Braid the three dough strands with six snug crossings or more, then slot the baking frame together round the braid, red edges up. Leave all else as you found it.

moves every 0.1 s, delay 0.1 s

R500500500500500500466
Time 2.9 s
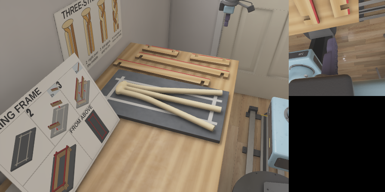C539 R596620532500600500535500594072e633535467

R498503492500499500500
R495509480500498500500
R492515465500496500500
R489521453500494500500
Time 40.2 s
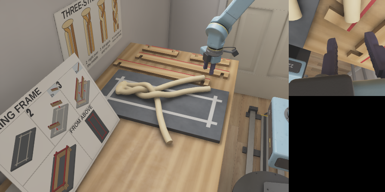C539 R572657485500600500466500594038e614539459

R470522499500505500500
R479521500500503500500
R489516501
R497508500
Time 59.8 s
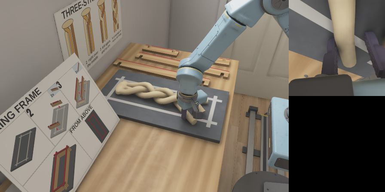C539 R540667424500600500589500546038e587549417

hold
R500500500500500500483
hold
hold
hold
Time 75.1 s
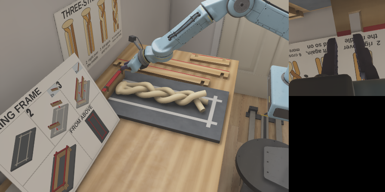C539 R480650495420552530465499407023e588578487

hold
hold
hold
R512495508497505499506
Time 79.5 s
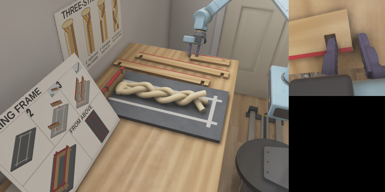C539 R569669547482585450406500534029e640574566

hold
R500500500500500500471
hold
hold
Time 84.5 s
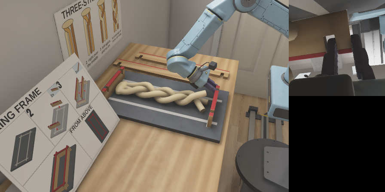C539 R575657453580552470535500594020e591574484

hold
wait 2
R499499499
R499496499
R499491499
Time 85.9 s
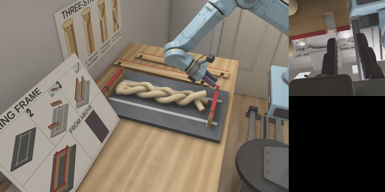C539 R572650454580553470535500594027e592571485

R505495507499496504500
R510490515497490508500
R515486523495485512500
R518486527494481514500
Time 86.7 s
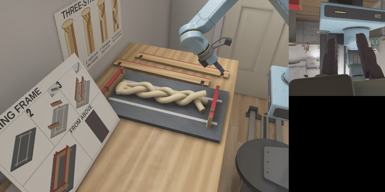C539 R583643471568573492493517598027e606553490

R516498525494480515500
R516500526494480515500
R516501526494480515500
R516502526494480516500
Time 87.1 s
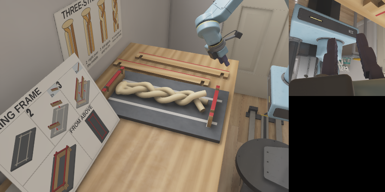C539 R590642482550586503460521589027e618542493

R516504524494481515500
R516505524494480515500
R515506525494480515500
R516508525494481516500
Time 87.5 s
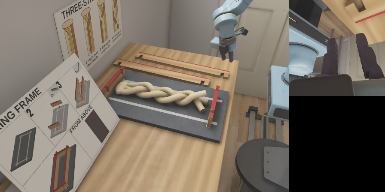C539 R596644493528596506431516571027e632534497

R515509523495483514500
R513508520495485512500
R511508516496487510500
R509506513497490508500
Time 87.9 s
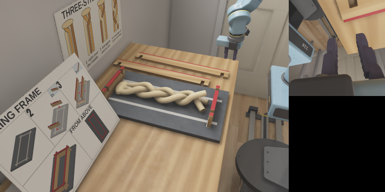C539 R602648503508600502414505550027e643530502

R505504508498494505500
R503503505499496504500
R502502503
hold
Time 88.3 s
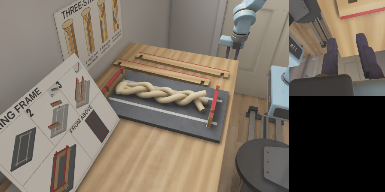C539 R605650506500600500409500542027e646529504

hold
hold
R498506497494500502500
R497512494487499505500
R496517493482499508500e497514544
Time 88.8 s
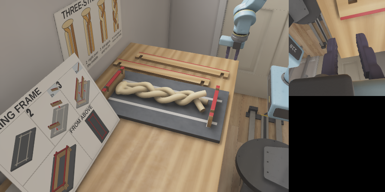C539 R604651506499600497409500542027e646530506

R495518492480500510500e499521557
R495518492479500510500e503530570
R495516492480500509500
R495515491484500507500
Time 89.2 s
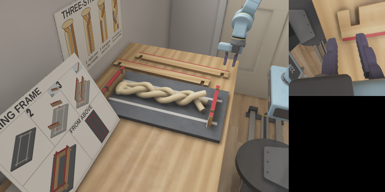C539 R602659502487594469409500540027e645538530

R496516491490500505500
R496516492
R497514493498500501500
R497512494
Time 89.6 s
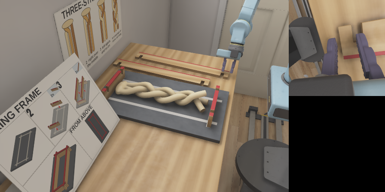C539 R600665499480587455408500540027e644551548

R498510495
R499506496
R500502498
hold
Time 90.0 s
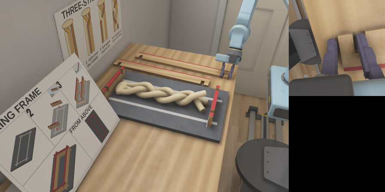C539 R599670497480587454408500540027e639556550

hold
R500500500500500500473
hold
hold
hold
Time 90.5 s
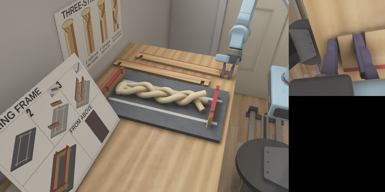C539 R599670497480587454408500540020e639556550

hold
hold
R500500500501500499500
R500498500504500498500
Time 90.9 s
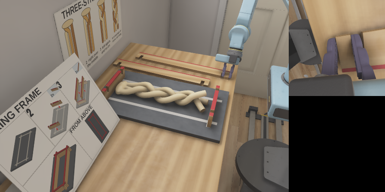C539 R599670497480587454408500540020e639556550

R500496500508500496500
R500496500512500494500
R500498500514500494500
R500499500514499494500
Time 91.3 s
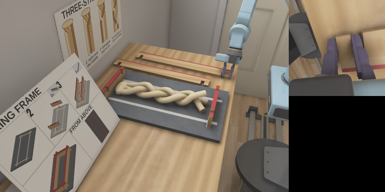C539 R599669497485592464409501541020e634548538

R500498500514499494500
R500498500513499495500e487487448
R500499500513499495500
R499499501512499495500
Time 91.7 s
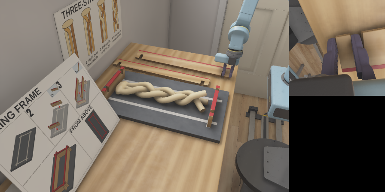C539 R599668496493598482409501541020e627541514

R499498500512499495500e491496456
R500499500513499494500
R500499500514499494500e491501456
R499499499514499494500
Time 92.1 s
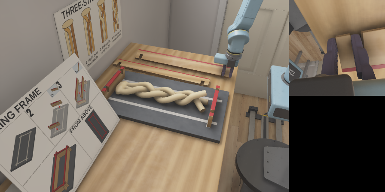C539 R599668497501600500409501540020e623539495

R500500500515499493500e492506458
R500500500518499492500e491510456
R500500500521499491500
R499499499522499490500
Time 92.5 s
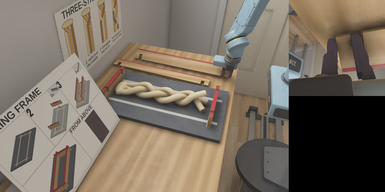C539 R599668496510597523408500540020e620541477

R499500499522499490500
R499501499521499490500
R499501499520499491500
R499501499521499490500
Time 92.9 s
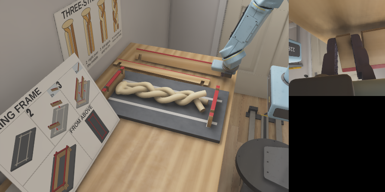C539 R599668496522583551408500540020e616550457

R499502498520499491500
R499502498516499492500
R500502499511499494500
R500504500506500497500
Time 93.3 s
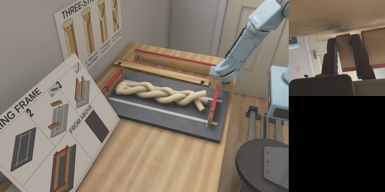C539 R599668495531562572408500540020e611562442

R500504500
R500502500500500499500
hold
hold
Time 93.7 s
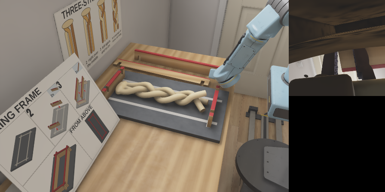C539 R599669495533557575408500540020e610566439

R500501500499500499510
R500501500499500499503
hold
R500500499
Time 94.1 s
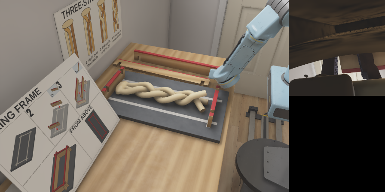C539 R599669495533557575408500540029e610566439

R499499496
R496497490
R494494486
R494490484
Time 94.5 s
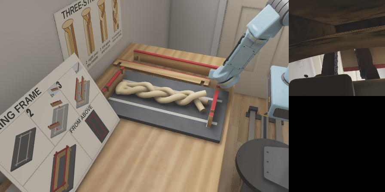C539 R598669493533557575408501540023e610566439

R493483486
R491470489500500501500
R487461493499504504500
R483462498496511510500
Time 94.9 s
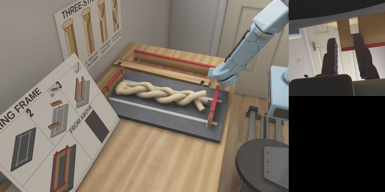C539 R595661487533558575408500540023e616560439

R477468505494517515507
R470473510494519517500
R468479510494519517500
R472488508494519517500
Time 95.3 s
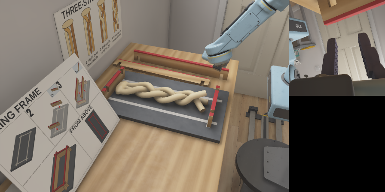C539 R585646488535570563420487559030e620549450

R476494507493520517500
R477499507493519517500
R475500507493519518500
R474500507494519518500
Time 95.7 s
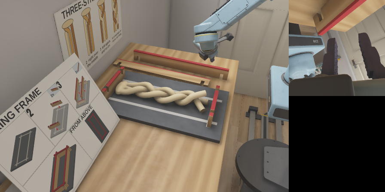C539 R573643491531584545445477581030e619547458

R473500508494519518500e495500511
R472501508493519518500e495501511
R472501509493519518500
R473501509493518517500
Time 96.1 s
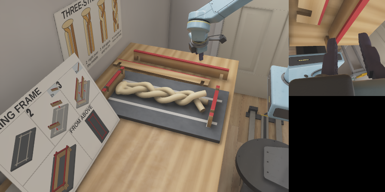C539 R562643494518594528478476594030e616547463

R472500508493519517500
R471500508494519517500
R471500509494518517500
R474500509494516516500
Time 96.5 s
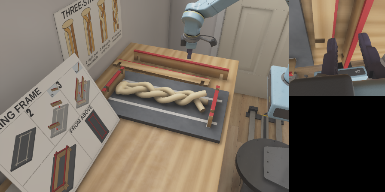C539 R549643498500599516510484598030e614547469

R478500508495514514500
R482500505496511511500
R486500504497509508500
R491500503498506505500
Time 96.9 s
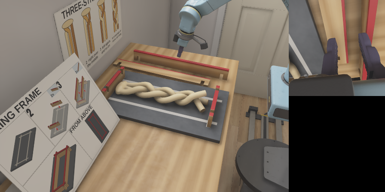C539 R539643501483598510533496594030e612548472

R495499502499503503500
R498499501500501502500
hold
hold
